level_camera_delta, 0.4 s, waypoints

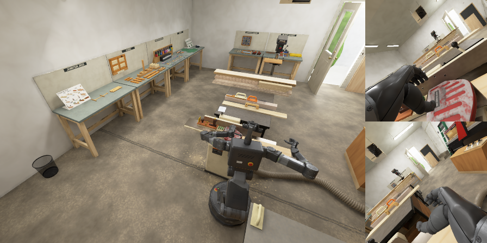R 1155 1268 1356, -29 20 94, 96 0 29, 57, tips 15 11 125, 21 83 126, 4 83 126, -12 84 122, -28 85 109. L 618 1316 1585, 22 81 54, -30 58 -75, 58, tips 15 -10 124, 21 -83 125, 4 -83 125, -13 -83 121, -27 -86 109. Base. Camera 2289, -1 59 80, 100 1 0

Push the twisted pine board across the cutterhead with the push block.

R500500500500500500500t500500500r500500500l500500500 L500500500500500500499t500500500i500500500r500499500l500501499 B534620555
